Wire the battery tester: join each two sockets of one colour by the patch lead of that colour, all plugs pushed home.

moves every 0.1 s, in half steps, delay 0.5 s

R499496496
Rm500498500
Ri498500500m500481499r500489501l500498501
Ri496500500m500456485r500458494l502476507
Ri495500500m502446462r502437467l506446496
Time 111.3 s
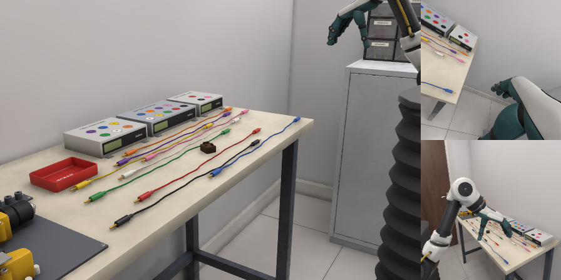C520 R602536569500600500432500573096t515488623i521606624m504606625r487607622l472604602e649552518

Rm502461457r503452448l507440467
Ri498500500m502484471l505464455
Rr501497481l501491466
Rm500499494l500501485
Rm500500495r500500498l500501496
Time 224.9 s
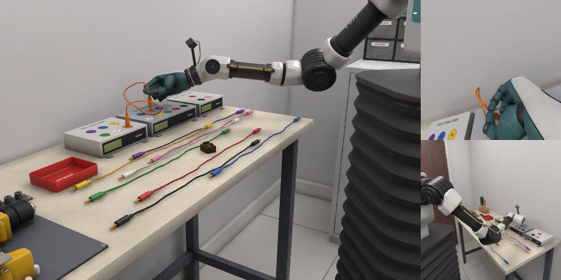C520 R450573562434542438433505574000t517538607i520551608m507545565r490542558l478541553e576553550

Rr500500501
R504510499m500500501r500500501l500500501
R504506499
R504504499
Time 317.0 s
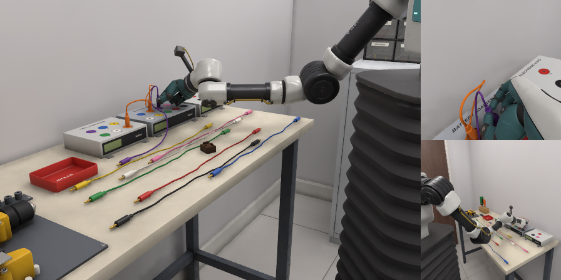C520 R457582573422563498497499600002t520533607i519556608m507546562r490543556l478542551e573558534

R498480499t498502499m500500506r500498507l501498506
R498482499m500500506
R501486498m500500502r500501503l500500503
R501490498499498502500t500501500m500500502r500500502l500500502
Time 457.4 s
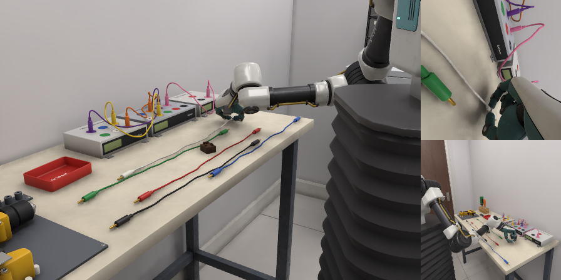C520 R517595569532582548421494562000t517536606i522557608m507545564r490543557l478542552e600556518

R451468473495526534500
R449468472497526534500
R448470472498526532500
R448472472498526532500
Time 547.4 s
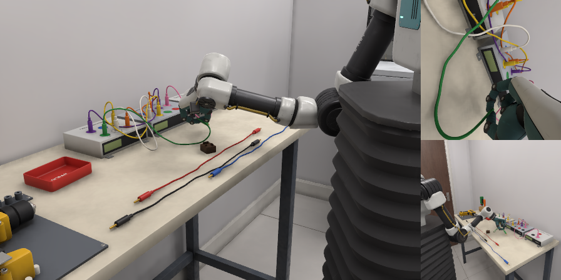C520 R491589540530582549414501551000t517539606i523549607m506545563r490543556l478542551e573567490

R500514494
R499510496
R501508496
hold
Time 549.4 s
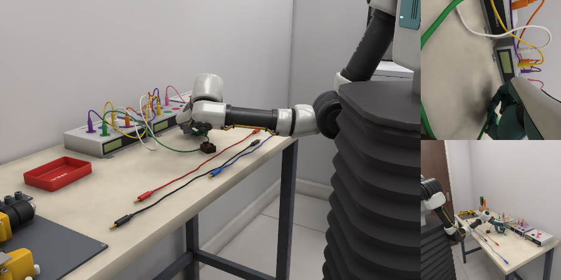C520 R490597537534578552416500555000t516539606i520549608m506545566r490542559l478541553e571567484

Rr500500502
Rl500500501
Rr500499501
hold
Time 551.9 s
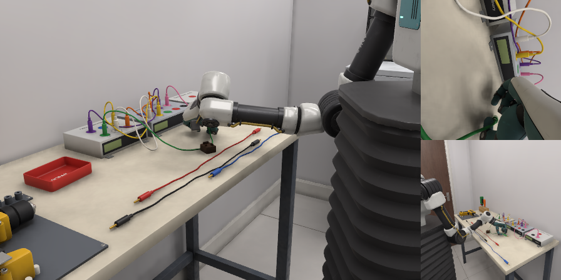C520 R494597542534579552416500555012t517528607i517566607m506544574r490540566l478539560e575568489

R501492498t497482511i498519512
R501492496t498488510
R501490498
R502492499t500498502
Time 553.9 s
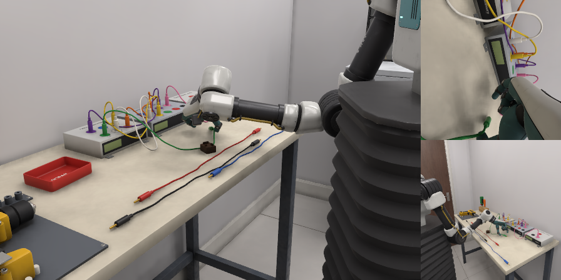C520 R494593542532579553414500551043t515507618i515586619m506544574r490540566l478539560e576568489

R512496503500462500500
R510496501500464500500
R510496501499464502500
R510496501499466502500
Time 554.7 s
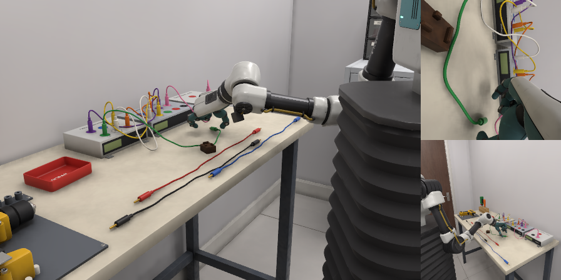C520 R497593544503578562400500504043t515507618i515586619m506544574r490540566l478539560e595569502

hold
hold
hold
R500496500
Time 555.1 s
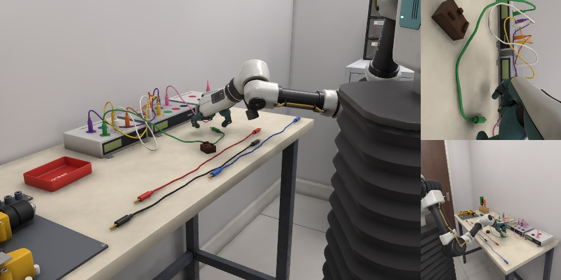C520 R498593545492578562401500488043t515507618i515586619m506544574r490540566l478539560e603565511

R498498501
hold
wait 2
R502498499500496500500t500503497i500496493
R504498499500490500500t501512488i501488488
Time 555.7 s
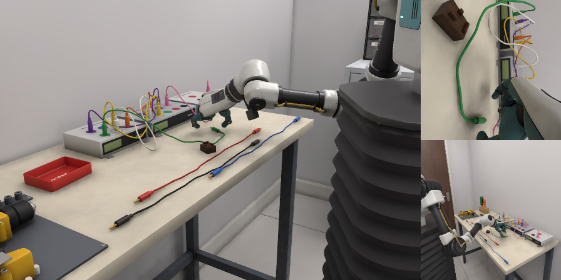C520 R498593545492578562401500488043t515507618i515586619m506544574r490540566l478539560e603565511

R506498500500484500500t501512489i501489490
R508498500500482500500t501509493i502490496
R508500500500478500500t501508498
R510500501500474500500t501509499i500495500
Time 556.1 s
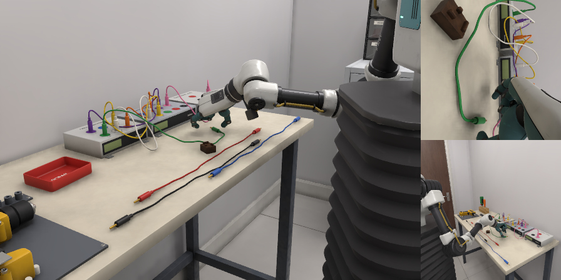C520 R498593545492578562401500488042t515507618i515586619m506544574r490540566l478539560e603565511

R508498500500472500500i500495500
R510498501498474499500t500498500i500499499
R510500501498474499500t500497500i501496499m500500499r500500499l501501499
R509500498500476500500t500501500i500498500m500500501r500501500l501500500
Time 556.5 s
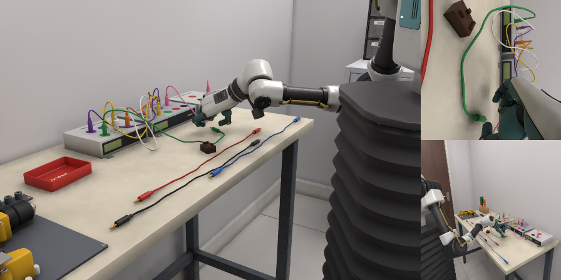C520 R499593545486578560403500477022t516521607i517571608m506544574r490540566l478539560e607562515

R507500498500478500500m500500501r500500501
R505498497500482500500t500501500r500500501
R504498499501486498500t500502499i500497499m500500499r500500499l500500499
R502498499500490500500t500502500i500499500m499500500r500500499l500501500
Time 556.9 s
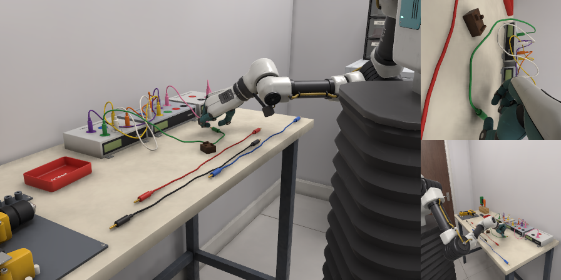C520 R501593546475579557408500460014t517526606i517567607m506544574r490540566l478539560e612555525

Rt500502500i500498500
Ri500501501r500500501l500500501
hold
Ri500501500
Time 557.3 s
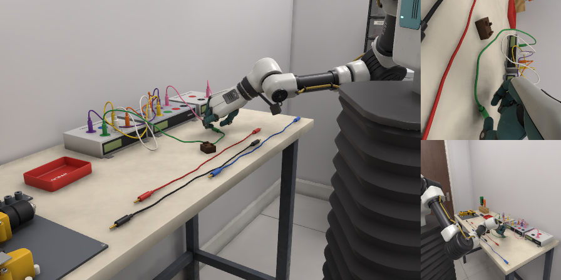C520 R502594546468579553415500448012t517527606i518565608m506543574r490540566l479539560e616548533

Rm501500500
R500502500
R500510500
R499514498
R499514496
R499510496
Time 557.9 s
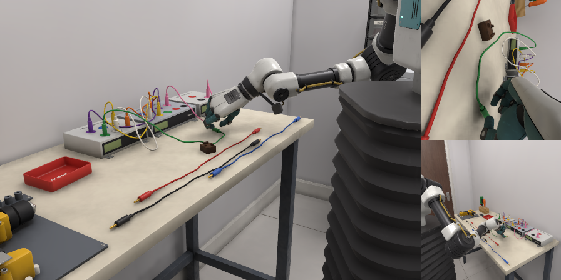C520 R502594546466579551416500445009t517530606i518564608m506543574r490540566l479539560e616546535

R501508498
hold
hold
hold
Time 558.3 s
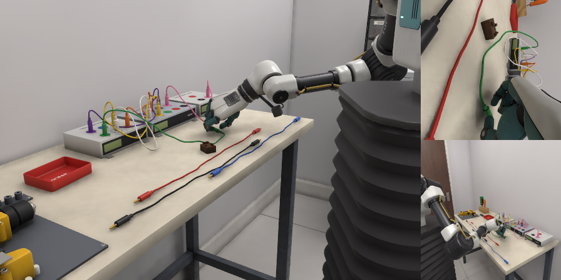C520 R502596546466579551416500445009t517530606i518565608m507543574r490540566l479539560e616547533

Rt500505500i500495500
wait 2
Ri501495500
hold
Rt500497500i500498500
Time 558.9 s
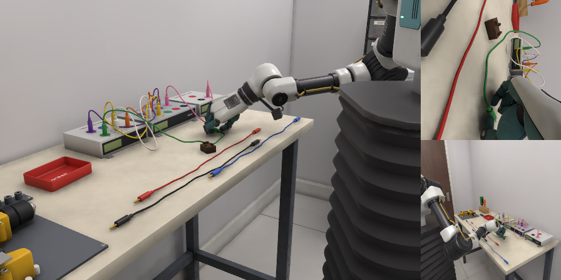C520 R502598546466579552416500445009t517530606i518565608m507543574r490540566l479539560e616549532

Rt501500499i500499499m500500499r500500499l500500499
Rt501502498i500498498m500500497r500500497l501500497
Rt501504499i501497499
Rm500500497r500500497l501500497
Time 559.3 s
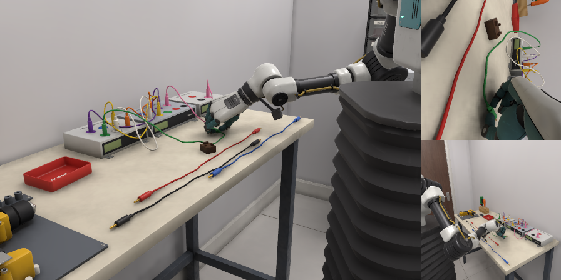C520 R502598545466579551416500445002t517535606i518560608m507543574r490540566l479539560e616549532

Rt500502500m500500497r500500497
Rt500502499i500496499m500500497r500500497l500500498
Rt500503499m500500497r500500497l500500498
Rm500500497l500500498
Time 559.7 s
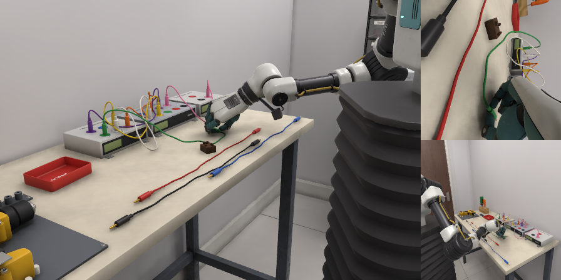C520 R502598546466579551416500445002t518534605i518558607m507543573r490540565l479539559e616549532

Rm500500497r500501498l500501498
hold
hold
R498496499t501508496i502492496m500501500r499502499l500501500
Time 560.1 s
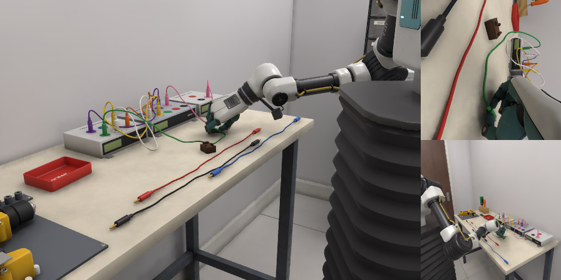C520 R502598546466579551416500445001t518535606i519558607m507543569r490540561l479539556e616549532

R498492499498502499500t502514492i503487492
R496486501491512504500t502518490i504483489m500501499l500501499
R493482502480520511500t501514493i503486492m500501498r500501498l500501498
R491480504474526514500t501510495i502490495m500501497
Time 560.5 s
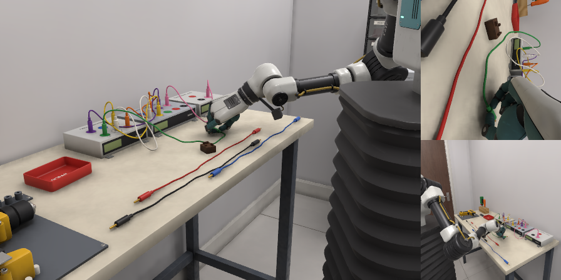C520 R502598546466579551416500445001t518534606i518557607m507543565r490541559l479540553e616549532

R488480505471528515500t501508496i502492495r500501498
R484478506471528515500
R482476506473528516500t500508496
R480474507474528514500
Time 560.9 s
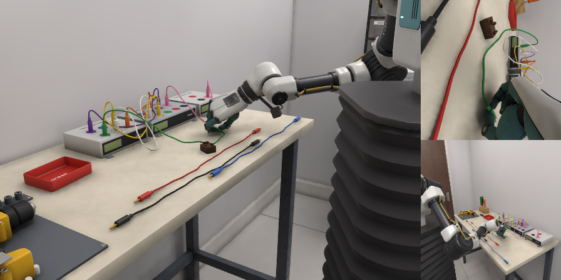C520 R502597546467580550414497449001t518535606i518557608m507545564r490542558l478541553e616548532

R479474509474528514500
R477474510473528516500
R474474512471528515500
R470472511471528515500
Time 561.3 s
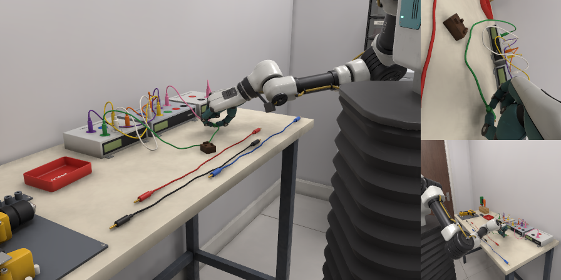C520 R499593547467586539408479468002t518535606i519557608m507545562r490543556l478542551e616547534

R468472512471528515500
R468472512473528516500
R467472514474528514500
R468472512474528514500
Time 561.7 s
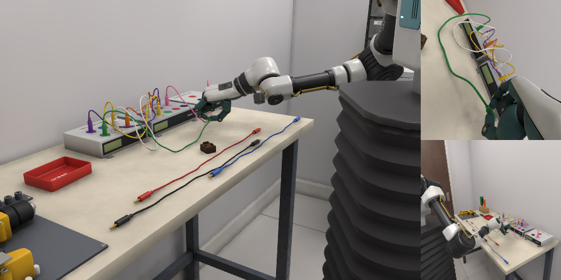C520 R495589549465589530406466491002t518535606i519557608m507545562r490543556l478542551e614547534

R467472514471528515500
R467476514471528515500
R467476514473526516500
R465478514474528514500
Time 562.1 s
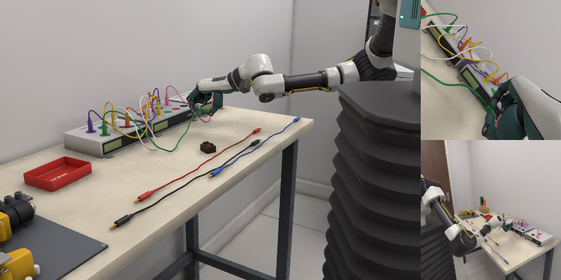C520 R489584551461590519411458516002t518535606i519557608m507545562r490543556l478542551e610549533

R466478512474528514500
R468478512472528513500
R470480513473528516500
R472482513473528516500
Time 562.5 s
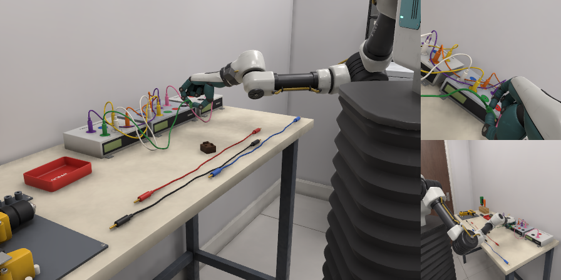C520 R482579554455589509420455540002t518535606i519557608m507545562r490543556l478542551e604552531

R473486509473528516500
R473486509472528513500
R475488508472528513500
R477490508474528514500
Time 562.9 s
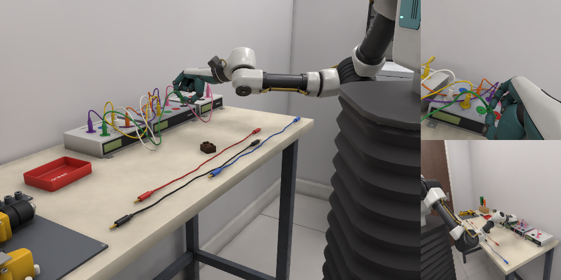C520 R475575557447585502434458562002t518535606i519557608m507545562r490543556l478542551e597555528

R481494507473528516500
R484498506473528516500
R484500504473528516500
R489504503472528513500
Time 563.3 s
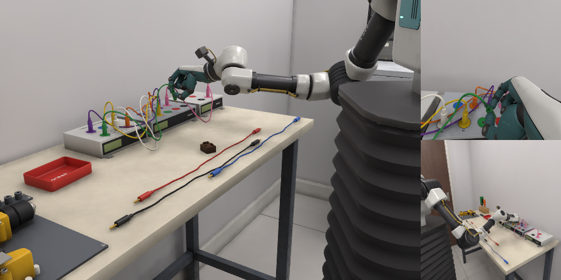C520 R469573559439579497452466581002t518535606i519557608m507545562r490543556l478542551e590557524

R491506502472526513500
R496508501471526515500
R500508500474526514500
R502504499483518508500
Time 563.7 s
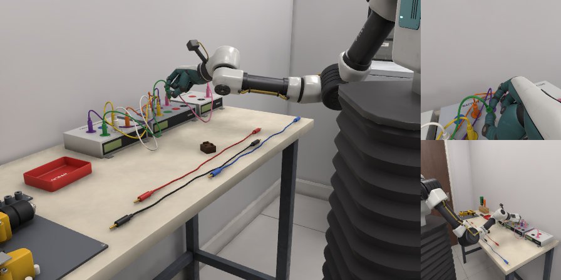C520 R465572561431572495471478593002t518535606i519557608m507545562r490543556l478542551e583559520

hold
R501496496499502502500t501509496m500500501
hold
hold
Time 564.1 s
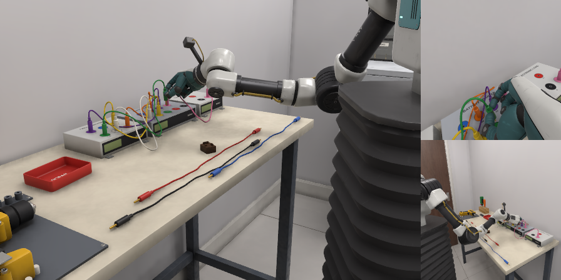C520 R463574561423564495490495599002t518535606i519557608m507545562r490543556l478542551e579560516

hold
hold
hold
R503494497
